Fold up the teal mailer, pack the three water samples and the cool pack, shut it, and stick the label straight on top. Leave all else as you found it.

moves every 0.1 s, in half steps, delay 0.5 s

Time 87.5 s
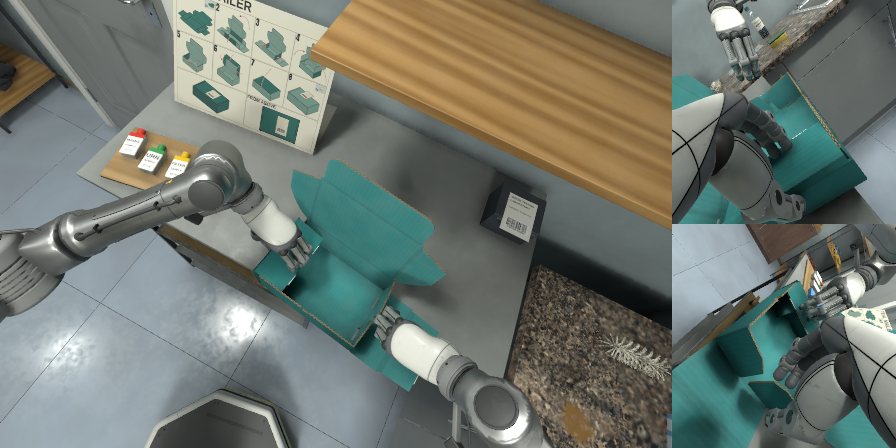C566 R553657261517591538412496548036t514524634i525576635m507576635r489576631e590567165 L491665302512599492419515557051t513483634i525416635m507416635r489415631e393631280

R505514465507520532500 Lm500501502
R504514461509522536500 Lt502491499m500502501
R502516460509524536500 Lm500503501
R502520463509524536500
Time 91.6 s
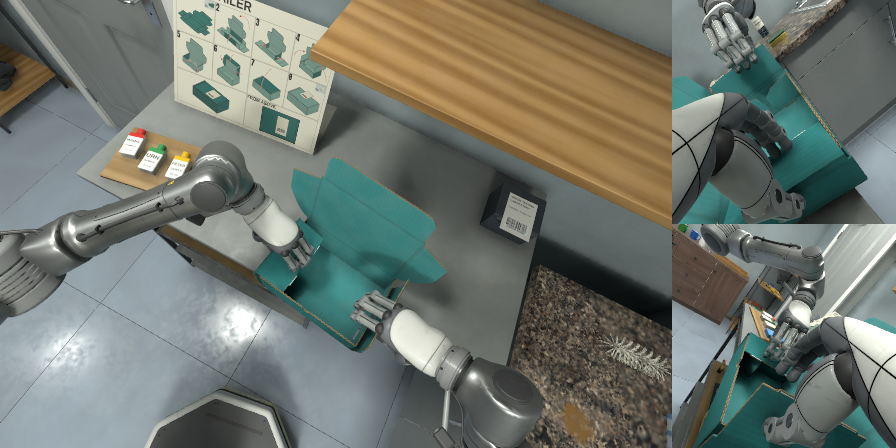C566 R533650266470591527431459560049t513518634i525583635m507584635r489584631e593578163 L492665302512599493419514557050t513482634i525416635m507416635r489415631e393631280

R560486469498496499500t500501500 L486502504
R569502464498496499500t500499500 L481502507
R573512459498496499500t500498500 L478504511m499514497
R573518459497494497500 L478506511t501492498
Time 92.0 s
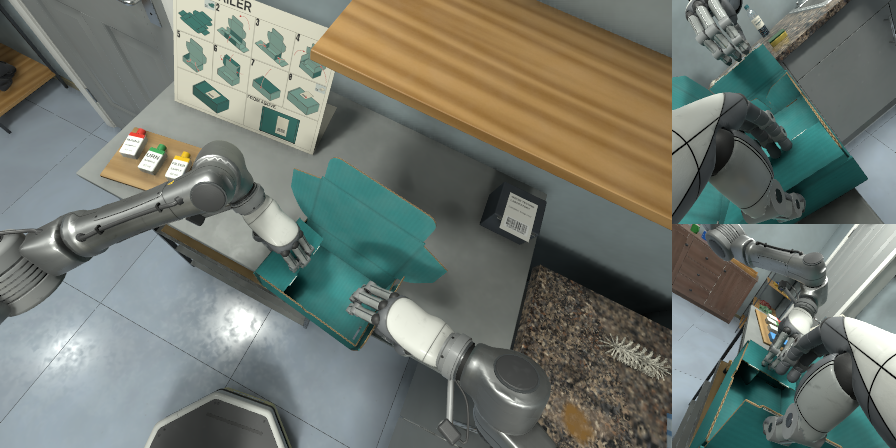C566 R534643266471593524428462559048t513519634i525583635m507584635r489584631e591572167 L492665302512599493419514556050t513482634i525416635m507416636r489415631e393631280

R573520459 L481512510t501496498
R573522462497496497500e500500487 L486518507t500500499m500506499
R573520462497496497500 L489522504t500502500m500504500
R564516467498496499500 L490526502t499504501m500504501
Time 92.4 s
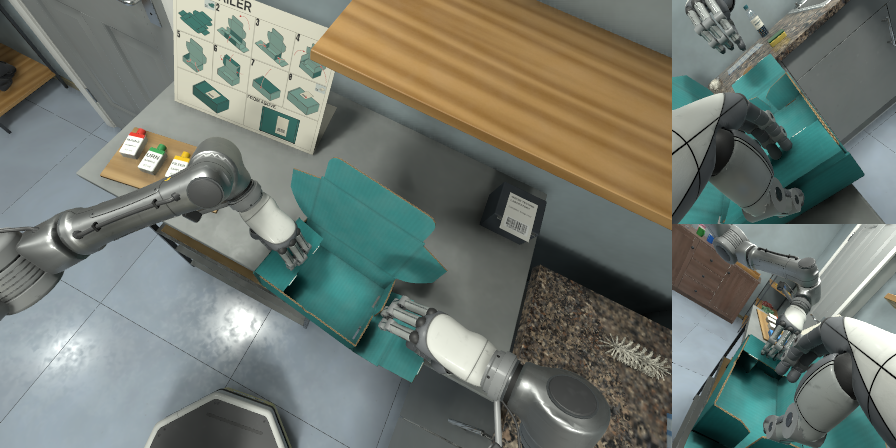C566 R548640259471593523427463557048t514520634i525583635m507584635r489584631e591569158 L490665303512599492419514557042t514476634i525416635m507419635r489415631e392631280

R534510481 L490526502t499505501m500503501
R507504495 Lt499507501m500502502
Lt499506501m500501503
Lm500501504
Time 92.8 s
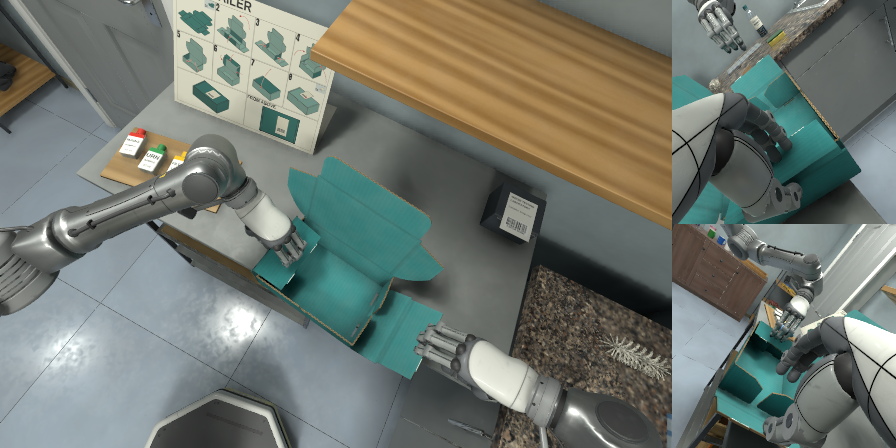C566 R564645250471594521424465555049t513518634i525583635m507584635r489584631e591569152 L488665304512599493419514557037t515472632i525416635m506422633r489415631e391630280

Lm500500504
Lt500501500m500501504
Lm500500504
R495500503500500497500t500501500i500499500m500498500r500499500
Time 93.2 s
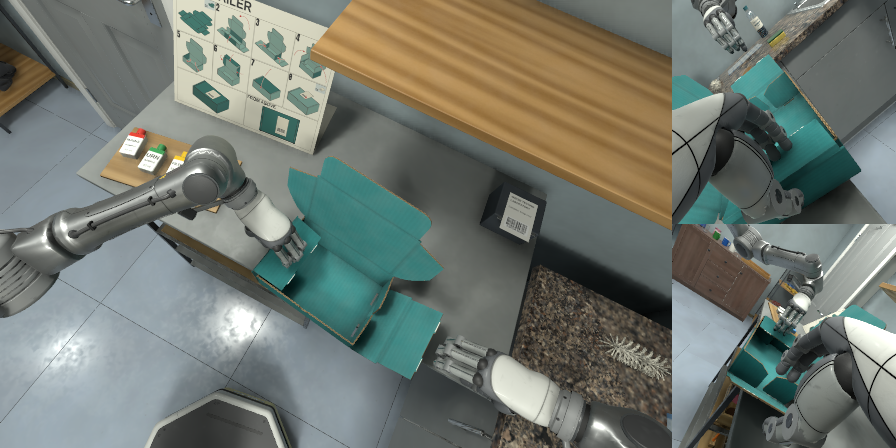C566 R571647246471594520424465554049t513518634i525583635m507584635r489584631e591570151 L488666304512599493419514557045t514479633i525416635m506420632r489415631e390631280

R472506531502500486500t501505500i500496500m500495500r500495500 Lm500499503
R443510562506502471500t501508500i500493500m500492500r500492500 Lm500498503
R429512579508504465500t502510500i500490500m500495500r500490500
R425512581509504464500t501503500i500496500m500495500r500495500 Lm500497504
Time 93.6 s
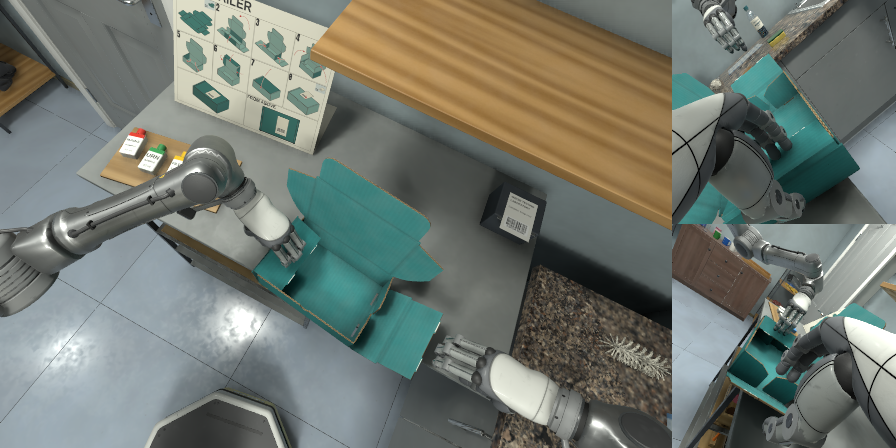C566 R570647246471594520424465554049t513518634i525583635m507584635r489584631e591570151 L488666305512599492419514557048t513482634i525416635m506419634r489415631e390631280

R426516579509502464500t500503500i500496500m500495500r500496500e489480582 Lm500497504
R429520576511502465500i500499500m500499500e479470597 Lm500497504
R438528568510502469500t501512498i499494499m500498499e473474602
R450540554508502475500t500501500i500499500m500499500 Lm500496503
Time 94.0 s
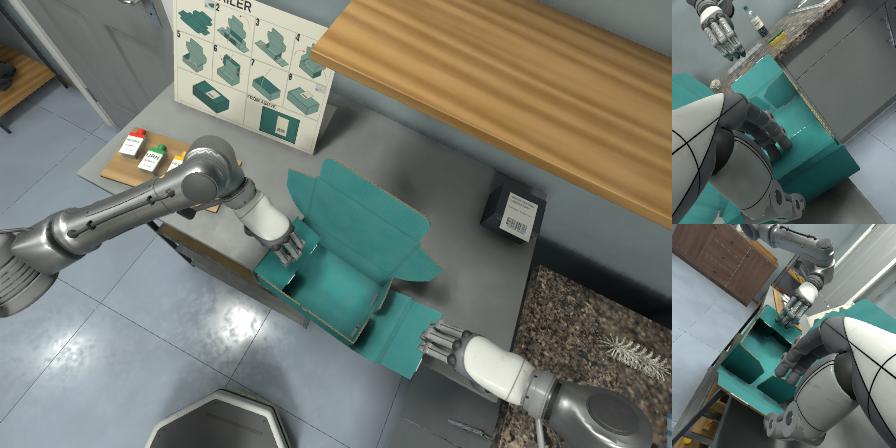C566 R564649255485596522420475554037t514524634i525578635m507577635r489578631e591570155 L488666305512599492419514557048t513482634i525416635m506419635r489415631e390631280

R469554531506502484500t500504499i500498500m500498500 Lm500495503
R488564511t500509497i500495499m500495499
R498558499t500498501i500501501m500499500
R500546497 Lm500496504
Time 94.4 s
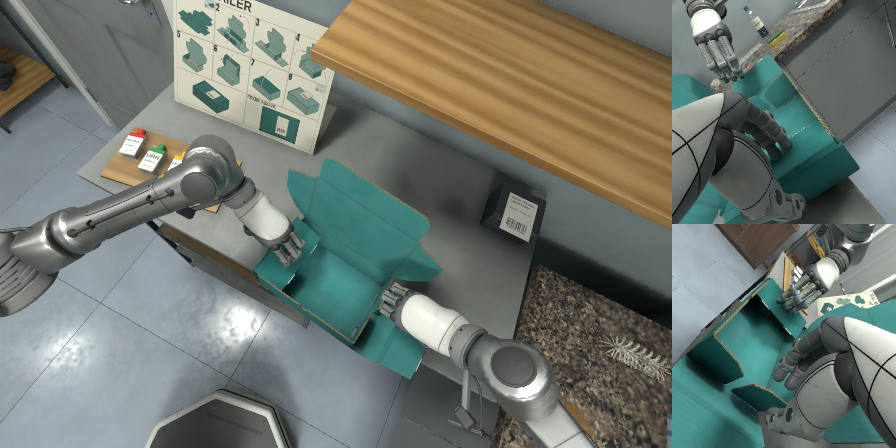C566 R550653273511595528417493555029t515528634i525573635m507574635r489573631e589565173 L488666305512599492419515557049t513482634i525416635m507418635r489415631e390631280

R498536499m500502501 Lm500495504
R498532499 L496520499
R500520500
Rt500499500
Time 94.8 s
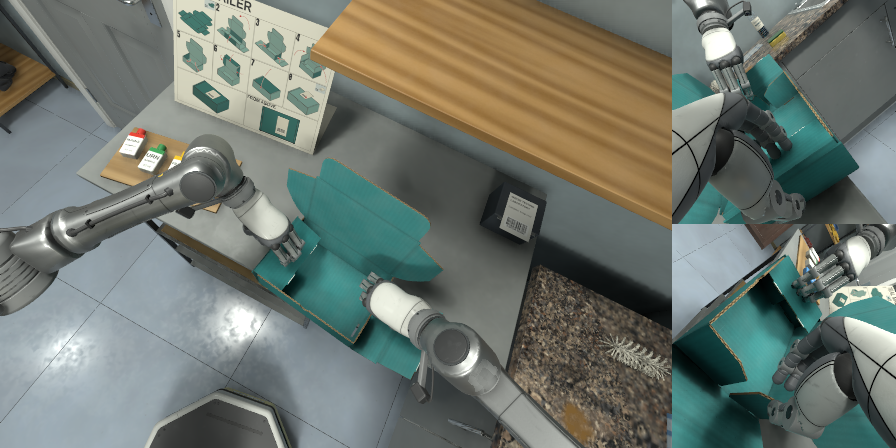C566 R545664279520593531417500556019t516535633i524569635m507571635r489573631e586567187 L487666305513599492419515557049t513482634i525416635m507417635r489415631e390631280

Lm499494503
hold
R497500500t500502500i500497500m500498500r500499500
R497502500t501505500i500494500m500495500r500495500 Lm500496503
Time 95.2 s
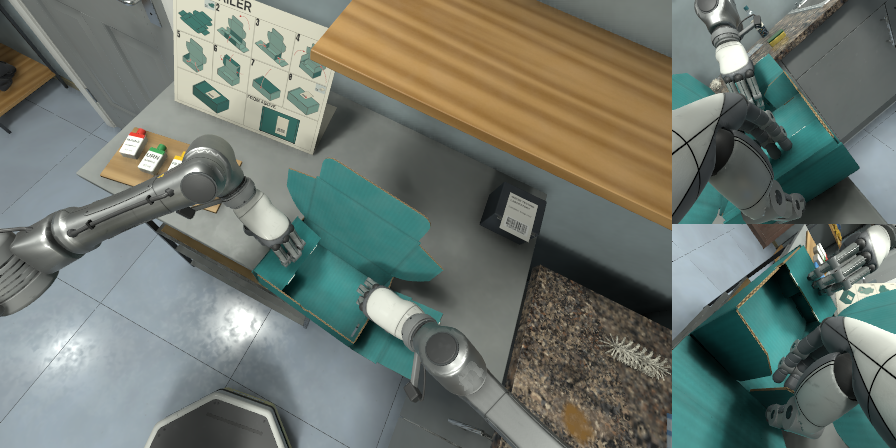C566 R545673278520593531417500556025t515530634i525572636m507571635r489573631e587574188 L487666305512599492419514557049t513482634i525416635m507417635r489415631e390631280

R497506500t501505500i500493500m500495500 Lm500498503
Rt501505500i500493500m500495500r500495500
Rt501505500i500493500m500495500r500495500 Lm500499503
Rt501504500i500493499m500495500r500495500
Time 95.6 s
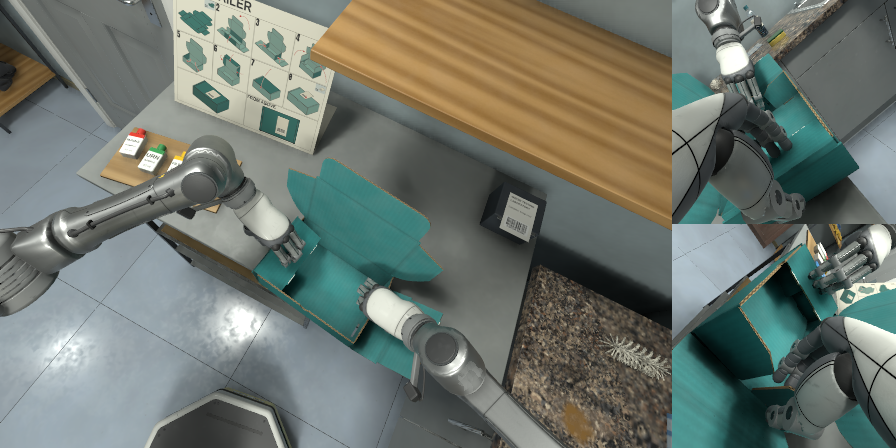C566 R545674278520593531417499556026t515530634i525572636m507571635r489573631e587575188 L488666305512599492419514557051t513482634i525416635m506414635r489415631e390631280

Rt501504500i500493499m500494500r500495500 Lm500499503
Rt501504500i500495500m500494500r500495500 Lm500500502
Rt501504500i500497500m500494500r500495500
Rt500502499m500499499r500494500
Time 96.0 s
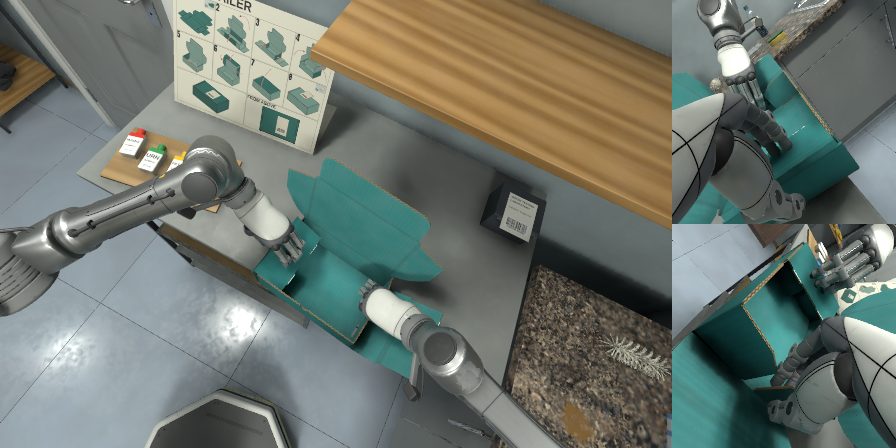C566 R545675279520593531417499556013t516536634i525564636m507565636r489567631e587576188 L488666305512599492419514557051t513482634i525416635m506414636r489415631e390631280

Rt501510496i499495497m499498498r500498499 Lm500501502
Rt502518493i498492496m499496497r500497499
Rt502521492i498491496m500495498r500496498
Rt502519493r500496498 Lm500502502
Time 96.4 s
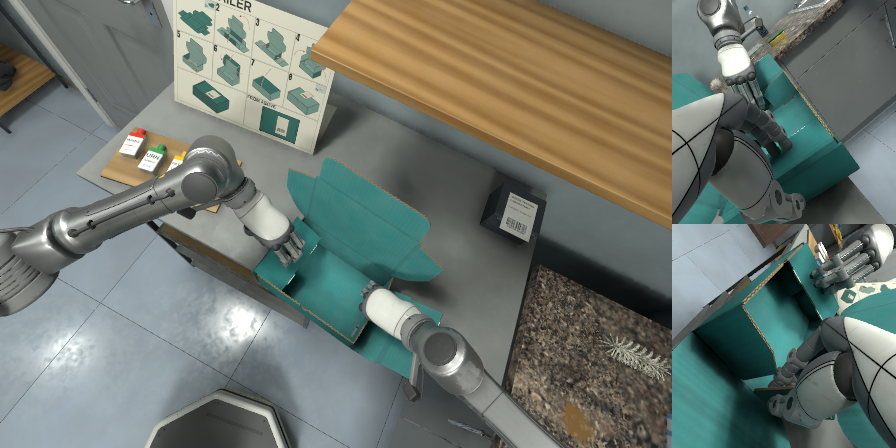C566 R545674279520593531417499556002t517540635i525557636m507559636r489561632e587576188 L488666305512599492419514557051t513482634i525416635m506414636r489415631e390631280

Rt501518493i498490496
Rt501518493m499495497
R496502499501502498500t501518493
R491506498505502497500t501518493r500497499 Lm500503501
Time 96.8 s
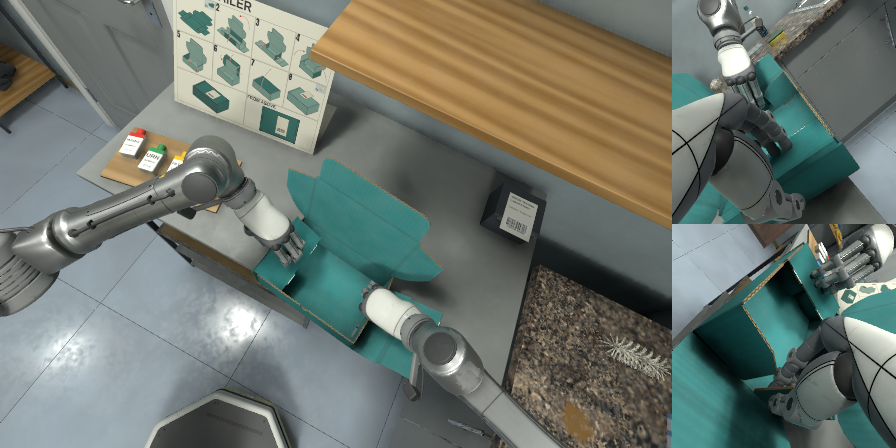C566 R545675279520593531417499555000t517541634i524555635m506558635r489559632e587576188 L488666305512599492419515557050t513482634i525416635m506414636r489415631e390631280

R490508497505500497500t501518493m500495498
R491510495505500497500t501518493
R493510496t501518493 Lm500503501
R494510498501500498500t501518493
R495508496t501518493 Lm500503502
R495510496t501518493m500496498 Lm500504502
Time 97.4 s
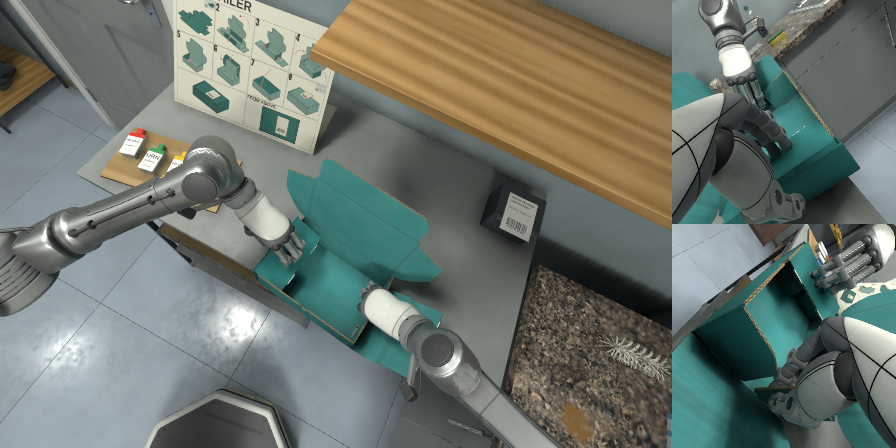C566 R545675279521592532417499556000t517542634i524555635m506558635r489559631e587577188 L488666305512599492419514557050t513482634i525416635m506415636r489415631e390631280

Rt501518493
Rt501518493
Rt501518493m499497499
Rt501518493 Lm501505501
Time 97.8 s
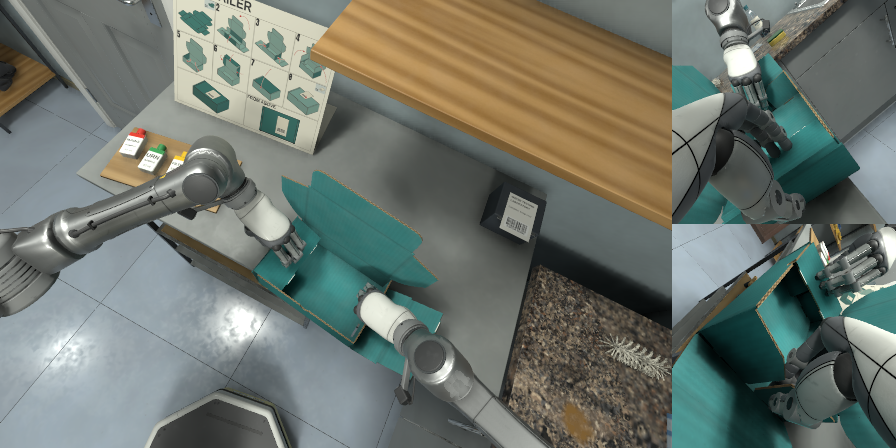C566 R543676278523591535417499556000t517542634i524555635m507557635r489558631e587578188 L488666305512599492419514557050t513482634i525416635m506415635r489415631e391631280

Rt501518493
Rt500518493 L494508501
Rt500518493 L497500497
Rt500518493 L501496496m500505501
Rt500518493 L505496491
Rt500518493i498489495 L509498489502498501500m500503500
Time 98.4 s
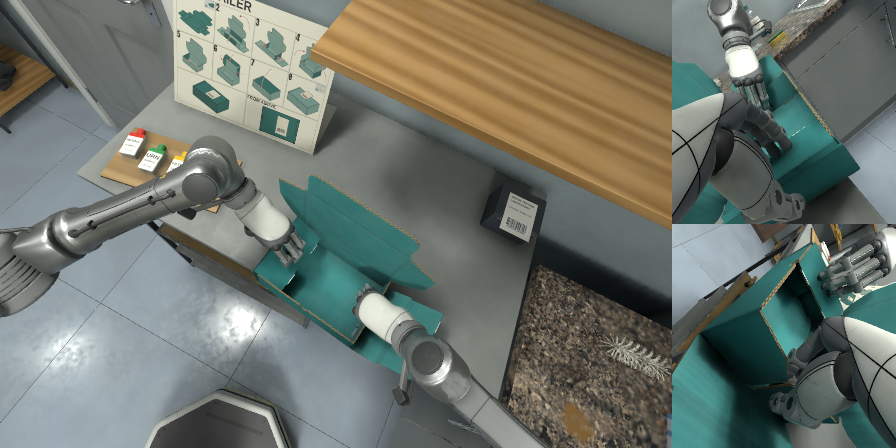C566 R543677278523590536417499556000t517542634i524555635m506557635r489558631e587579188 L488666305512599492419514557050t513482634i525416635m506415635r489415631e391631280

Rt500518493 L510500491
Rt500518493 L510500491m500499499
Rt500518493 L510500491m500498499
Rt500518493 L508500494m500497499
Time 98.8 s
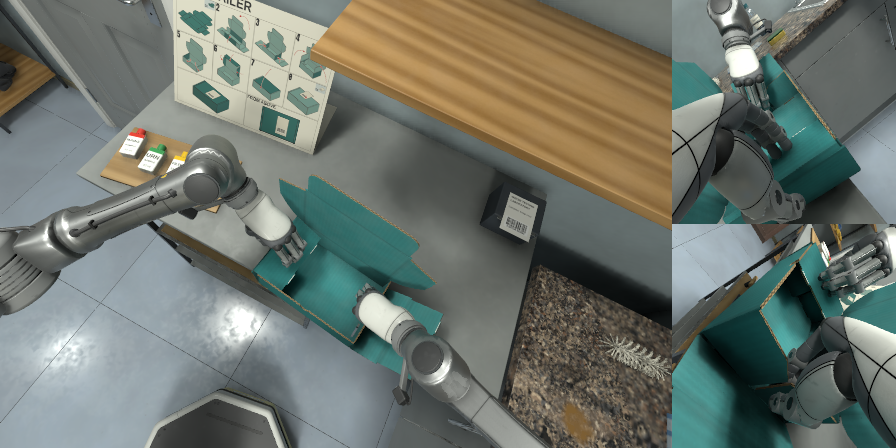C566 R543677278523591536417499556000t517542634i524555635m506557635r489558631e587578188 L488666305511599493419513557049t513482634i525416635m507417637r489415631e391630280

Rt500518493 L504500495m500497500
Rt500518493 L500504497t501496500
Rt499518493 L500508497t501495500
Rt499518493 L500510497t501494500
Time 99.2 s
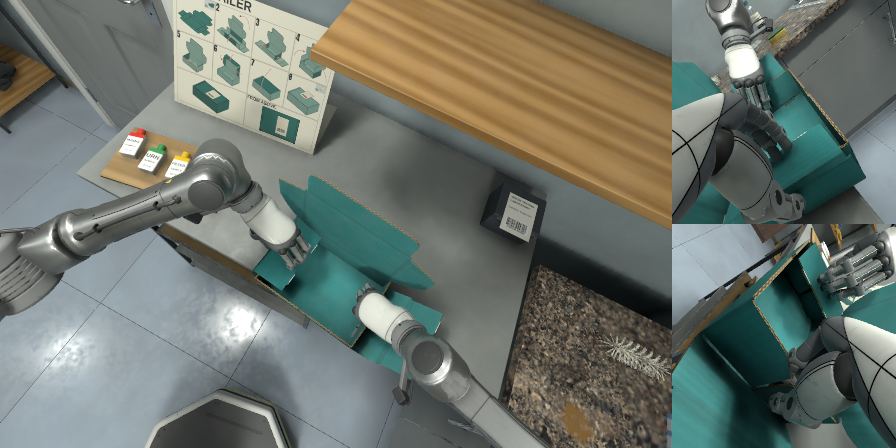C566 R543677278523591536417499556000t517542634i525555635m506557635r489558631e588578188 L491666303510599493418512556049t513483634i525416635m507420636r489415631e392631280

Rt499518493 L497510497t501493500
Rt499518493 L497512497m499499500
Rt499518493 L496514499t501493500
Rt499518493m500498499 L494514501
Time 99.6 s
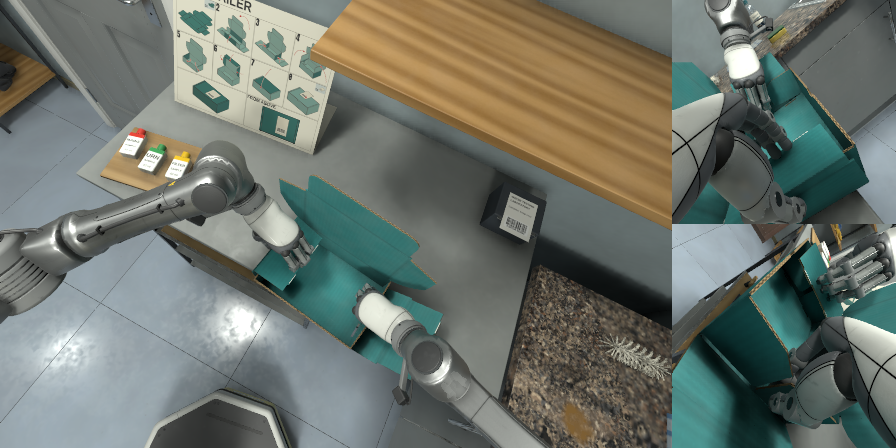C566 R543677278523591536417499556000t517542634i525555635m506557635r489558631e588578188 L492666302510599493418512556053t513486634i525416635m507417636r489415631e393631280

Rt499518493 L494512501
Rt499518493 L494510501499498502500
Rt499518493
Rt499518493
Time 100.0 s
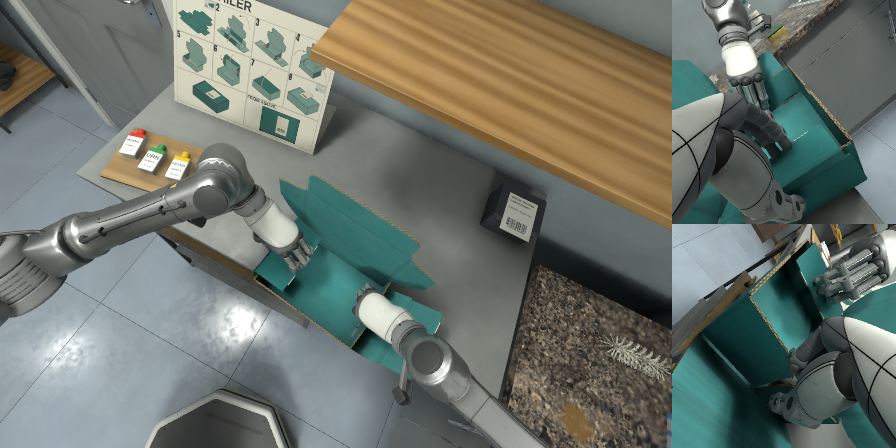C566 R543677278523591536417499556000t517542634i525555635m506557635r489558631e588578188 L492668302510599493418512556051t513483634i525416635m507417635r489415631e393632279

Rt499518493 Lt500498500m500501501
Rt499518493 L497508500500500503500t501494499i500502500r500501500
Rt499518493 L501516498508500512500t501492499i500504500m500502500r500505500
Rt498518493 L505528494515500523500t500493499
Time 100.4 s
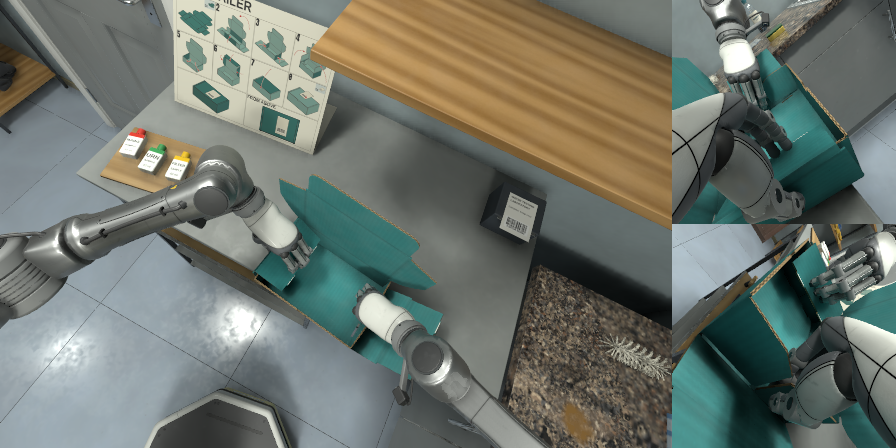C566 R543677278523590536417499556000t517542634i525555635m506557635r489558631e588578188 L491669303511599493418513556048t513480634i525416635m506415635r489415631e393633279

Rt498518493 L501536496518500528500t500493499
Rt498518493r500498499 L496540499518500528500t500493499
Rt498518493 L495526503517500527500t500494499i500504499m500502500r500502500
Rt498518493 L492518504516500524500t500496499i500505499m500502500r500503500
Rt498518493 L490512502511500515500t500497500i500503500m500502500
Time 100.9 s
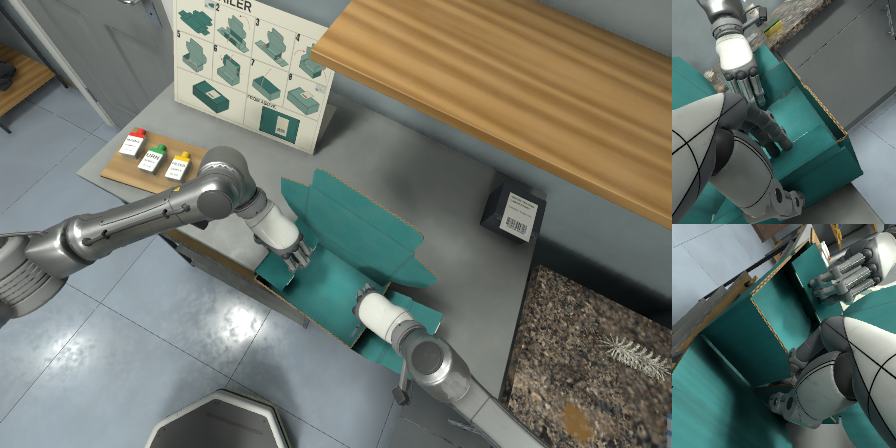C566 R543677278523590536417499556000t517542634i525555635m506557635r489558631e588579188 L491670303506600497417507556047t514479634i525417635m506416634r489418631e394632279

Rt498518493 L492506501505500507500t500498500m500502500r500502500
Rt498518493 L494502501t500498500i500501500r500502500
Rt498518493m500498500 Lt500498500i500502500m500502500r500502500
Rt498518493 Lt500498500i500503500r500502500
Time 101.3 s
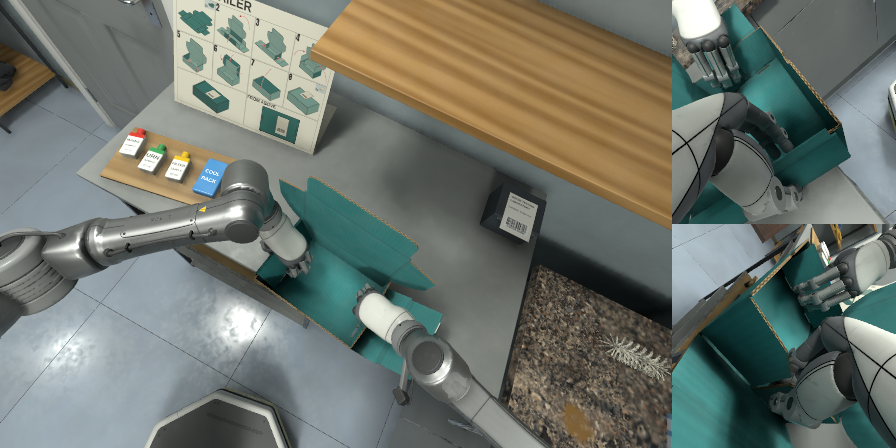C566 R543677278523591536417499556000t517542634i525555635m506557634r489558631e588578188 L490677303486599509419483556037t515472633i525421635m506418635r489421631e399629280

Rt498518493i497488495 Lt500498500m500502500
Rt498518493 Lt500498500i500503500m500502500r500502500
Rt498518493 Lt500498500r500502500
R497498500500500500500t497517493 Lt500498500i499503500m500502500r500502500
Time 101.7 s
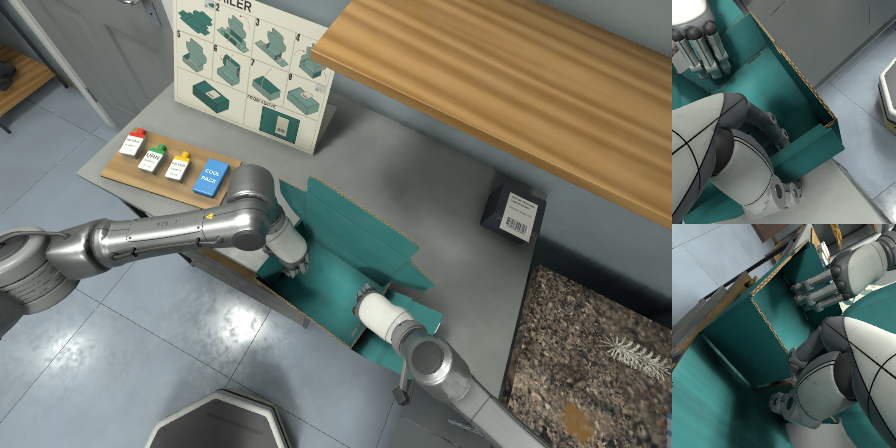C566 R543677278523591536417499556000t517542634i525555635m506557635r489558631e587578188 L489678304481597512419477555032t515470633i525423635m506420635r489424631e401628280

Rt497517493 Lt500498500i499504500r500503500
R498500499t497517493 Lm500502500
Rt497517494 Lt500496499i500504499m500502500
Rt497517494 Lt500494499i500505499m500503500r500502500
Rt497517494 Lt500493499i500505499
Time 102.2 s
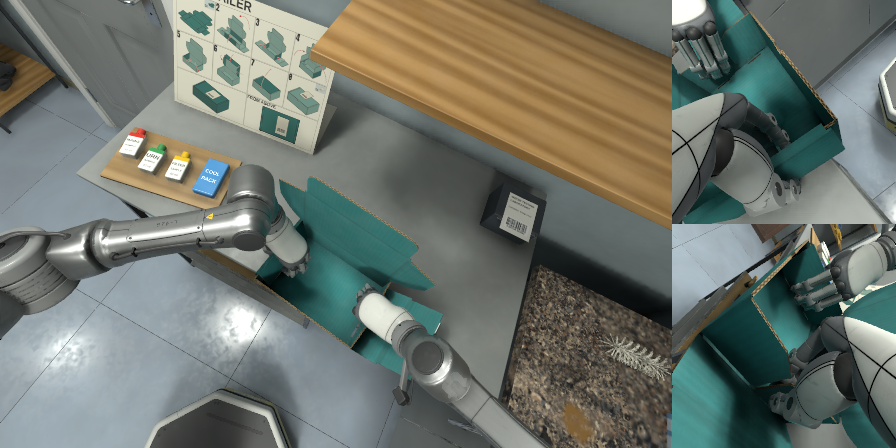C566 R543677278523591536417499556000t517542634i524556635m506557635r489558631e587578188 L489678304481597512419477555027t516467633i525424635m506423635r489426631e401628280

Rt497518493 Lt500493498i500506499m500502500r500502500
R498504499t497518493 L496498499497500495500t500491498i499507499m500503500r500503499
R500510497498500499500t497518493 L494496501492500488500t500490497m500503499
R500512497t497517493r500499500 L492498504488500483500t500489497i499507498m500503499r500503500
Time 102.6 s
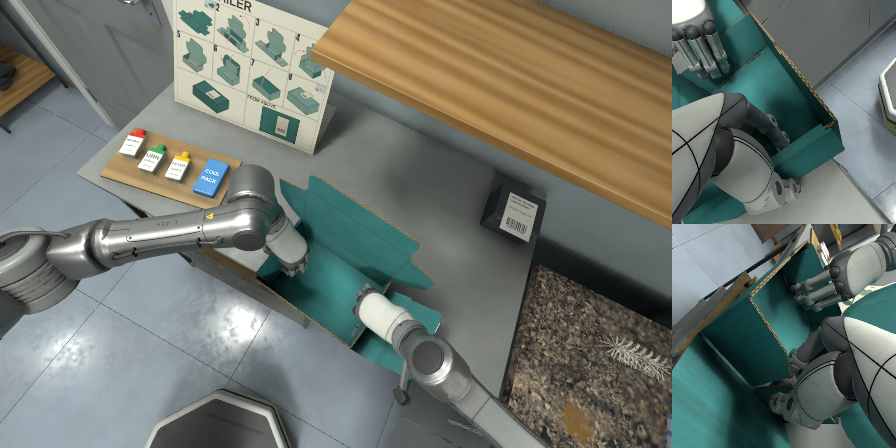C566 R543677278523591536417499556000t517542634i524555635m506557635r489558631e588578188 L489679304481597512419477555024t516466633i525426635m506425635r489428632e400628280

Rt496517493 L491498505488500480500t500488496i500508498m500503499r500503500
Rt496517493 L492498504488500480500t500488496m500503499r500503499
Rt496517494r500498499 L492500504488498483500t499489496i499509497m500504499r500504498
Rt496517494m500498499 L493498505488498483500t499489496i499509497r500504499
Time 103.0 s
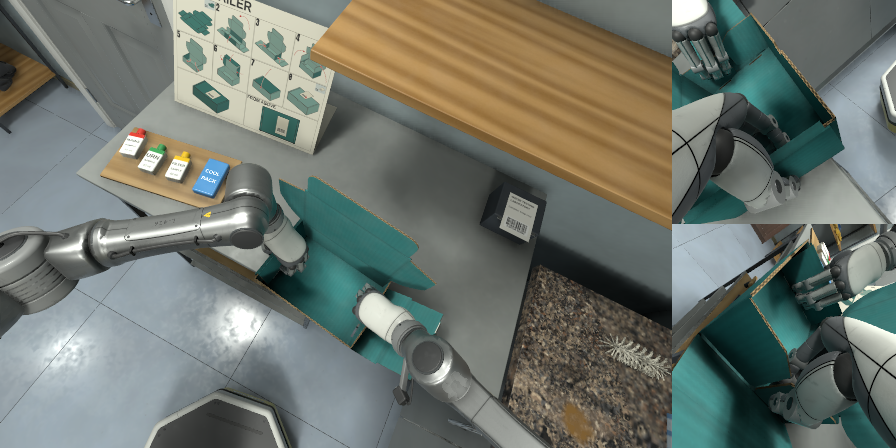C566 R543677278523591536417499556000t517542634i524556635m506557635r489558631e588578188 L489678304484598511419480555018t516463633i524429635m506428635r489430631e400628280

Rt496517494 L491498505487500481500t499489496i499509497
Rt496518493i498489495r500499500 L493498505492500485500t499489496i499509497m500503499r500503499
Rt496518493 L496500502t499489496i499510497m500504499r500505498
Rt496518493 Lt498490496i499510497
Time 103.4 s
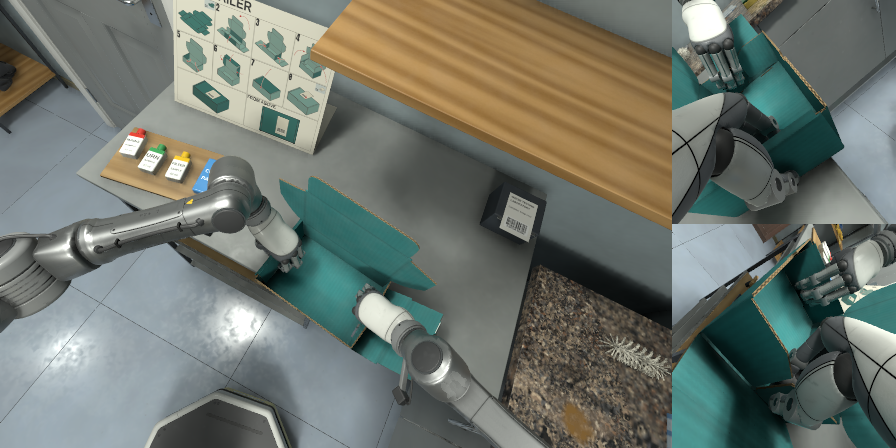C566 R543677278523590536417500556000t517542633i524555635m506557635r489558631e587578188 L488678305498600502417497556011t517459632i525432635m506431634r489432631e395632279

Rt496518493 Lt498488496m500503499
Rt496517493r500498499 Lt498487495i498511496m500504499
Rt495517493 Lt498485494i498512496r500504499
Rt495516494 Lt498484494m500505499
